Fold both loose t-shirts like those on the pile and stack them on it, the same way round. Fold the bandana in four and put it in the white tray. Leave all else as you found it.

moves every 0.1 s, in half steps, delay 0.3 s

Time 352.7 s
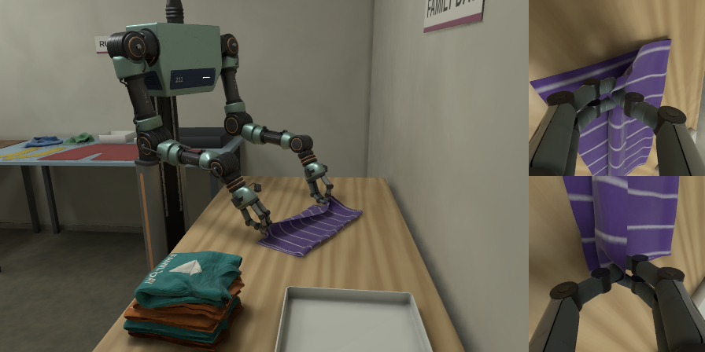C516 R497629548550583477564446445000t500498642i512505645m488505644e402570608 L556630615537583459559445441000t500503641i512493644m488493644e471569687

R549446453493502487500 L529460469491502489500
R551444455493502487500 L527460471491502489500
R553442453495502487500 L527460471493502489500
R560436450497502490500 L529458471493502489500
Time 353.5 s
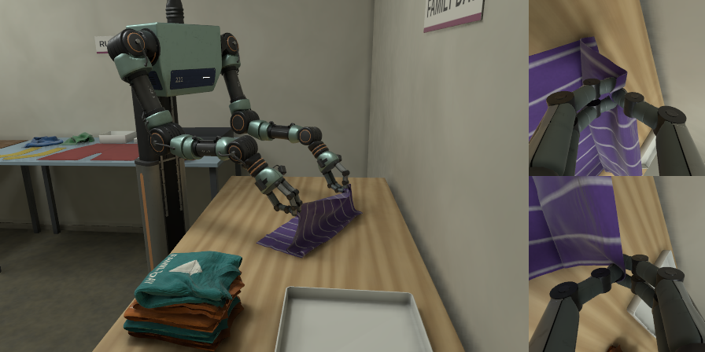C516 R521606527562572470552433448000t500498642i512505645m488504644e417564592 L570614601548572450548430446000t500503641i512493644m488493644e479565679

R524470480495502489500 L509480491495502491500
R504488496498500496500 L498494502
R487504511502498502500 L489506509502500502500
R465522526503498506500 L478520518505498507500
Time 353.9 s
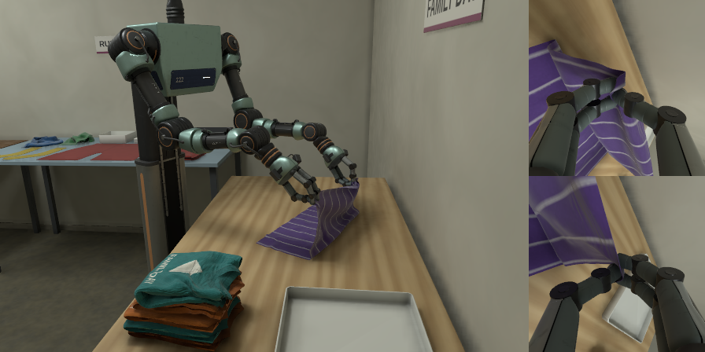C516 R531597520566567467547428448000t500498642i512505645m488504644e426559584 L575608596551567446543426449000t500503641i512493644m488493644e482563677

R452532537503498508500 L471528525505498509500
R445542544503498508500 L467532531505498509500
R445544544503498508500 L466534533505498509500
R447550543503498510500 L467536531507500509500
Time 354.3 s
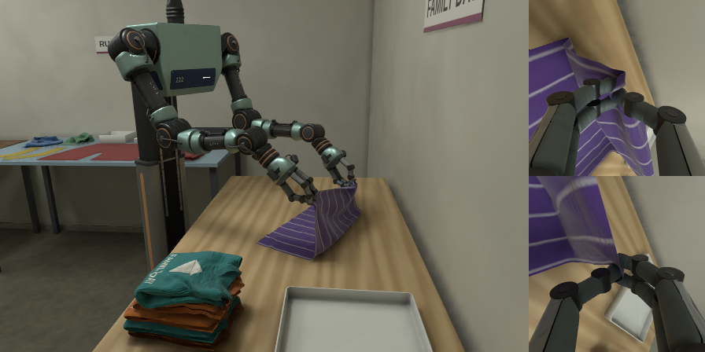C516 R528598522566568468548429448000t500498642i512505645m488504644e425560585 L573610598551568448544427448000t500503641i512493644m488493644e481564678

R450552537505498511500 L467536529507500511500
R452558537507498513500 L467536529507498511500
R450562539507498513500 L467538529507498513500
R452560537507498511500 L469534527507498513500
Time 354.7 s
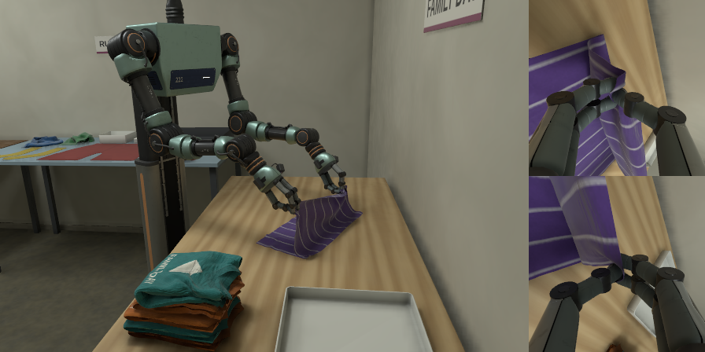C516 R517608531561573471554434447000t500498642i512505645m488504644e416565593 L566618604547573451549432445000t500503641i512493644m488493644e476566681

R452556537507498511500 L469534527509498513500
R458548534507498511500 L471530523507500511500
R460544532505498511500 L474528519507500509500
R463538530505498509500 L478524518505500507500
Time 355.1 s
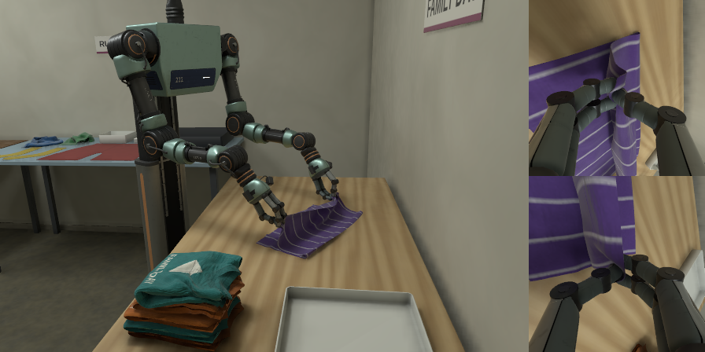C516 R507621538555580475560442445000t500498642i512505645m488504644e410568598 L559626610540580455556440443000t500503641i512493644m488493644e473568684

R463534528505498507500 L480522516505502507500
R465530526505500507500 L482520514505502509500
R467526525505500507500 L483518512505500509500
R478516518505500507500 L489510509
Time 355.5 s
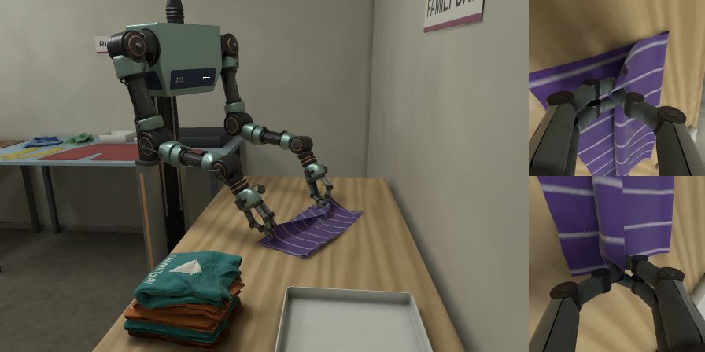C516 R499630544550584479564447444000t500498642i512505645m488505644e405569602 L555631614536584459559445441000t500503641i512493644m488493644e471568686

R491504507 L496502504502500502500t500485492
hold
hold
L498498502i500514493m500515493
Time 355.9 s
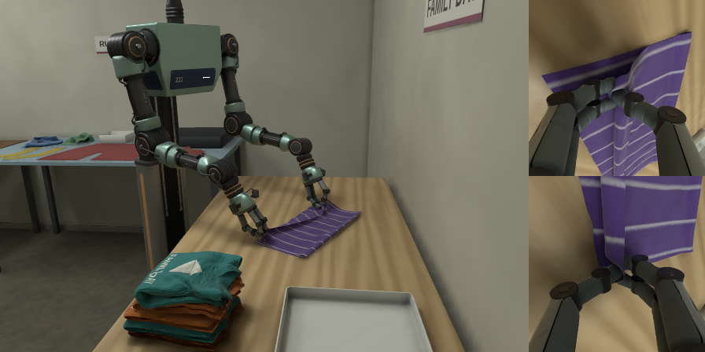C516 R493635549546587482567453442000t500498642i512505645m488505644e402570604 L552636616531587461561450439000t500503641i512493644m488493644e471568686

Rt500516491
R498496502505498507500t500511494i500489495m500490495 L498498504503502506500t500490495i500511495m500511495
R498494502512496517500t500499500i500499499m500499499 L500496504509502513500t500501500i500502499m500502499
R498494500518494524500t500489503i500507501m500507501 L502494502514504518500t500510504i500495502m500495502
R498494500518494524500t500488504m500508502 L502496504514504518500t500513504i500493502m500493502
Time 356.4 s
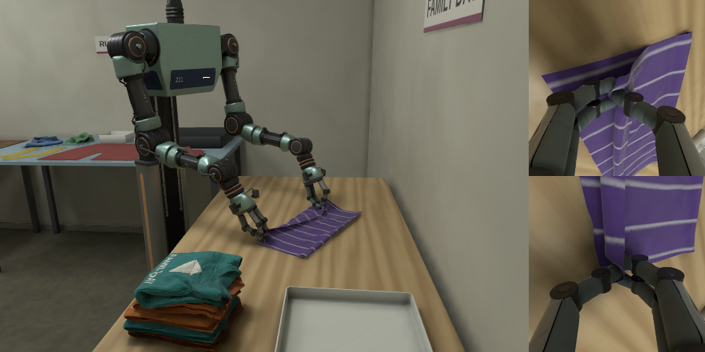C516 R493635549546587482567453442000t500498642i512505645m488505644e402570604 L552636616531587461562451438000t500503641i512493645m488493645e471568686

R498494500518496524500t500483504i500511501m500511502 L502492504514504518500t500515504i500490502m500490502
R496492502517496526500t500492502i500506501m500507501 L500490504514504520500t500507502i500495501m500494501
R498492502518496524500t500494501i500506501m500506501 L502488500514504520500t500505500i500495500m500494500
R500492500518496524500t500498500 L504488498514504520500t500502500
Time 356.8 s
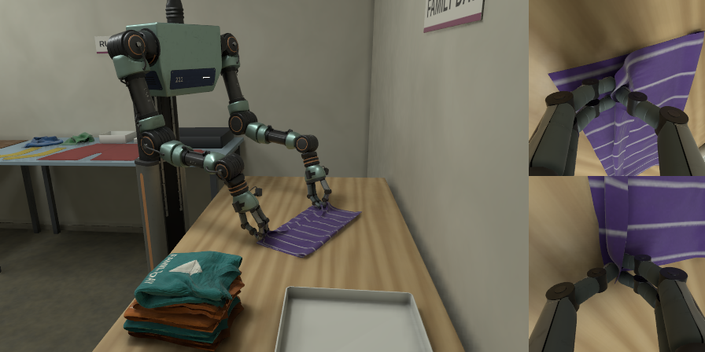C516 R493635549534594493574469440002t500491644i512510646m488509645e408568599 L552635617520593468565463433003t500510644i512490646m488490646e477567683

R500494500518496524500t500497500i500504500m500504500 L507484495514504520500t500504500i500496500m500496500
R500494500518496524500 L509480493514504520500t500503500
R502496500518496522500t500496500i500504500m500504500 L511476493514502520500t500504500i500496500m500496500
R504494500518496522500m500503500 L511474493514502520500
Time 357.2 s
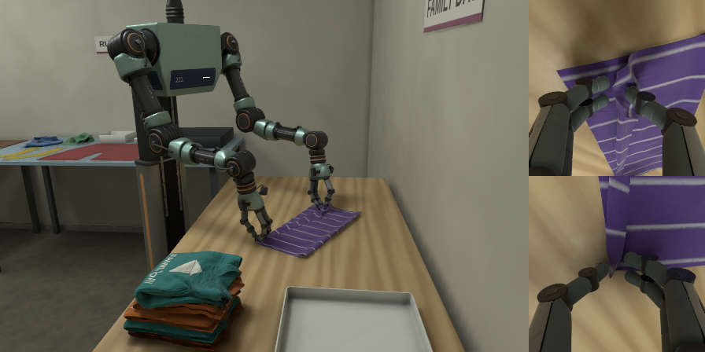C516 R492634550517598506579490440018t500481646i512517647m488517647e417564591 L552634617506597477567479429018t500518645i512483647m488483647e486563678

R502494500510496515500 L507482495511502513500
hold
R496498504i500501500
hold
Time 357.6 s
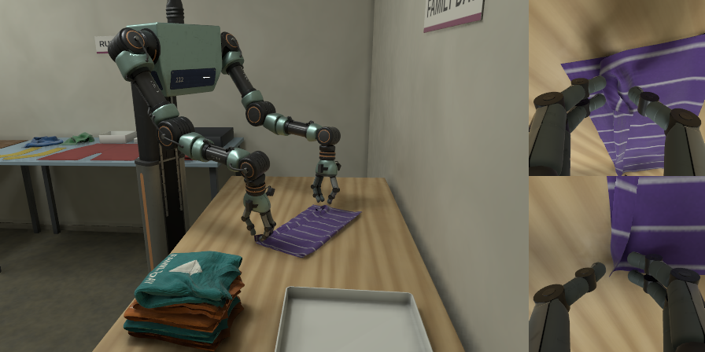C516 R492633550500598519581511443026t500478646i512521647m488521647e428557582 L554630616492599487567496426026t500522646i512479647m488479647e497555671

hold
hold
R495502506 L500482500496516498500
R491504511 L500464502492530495500
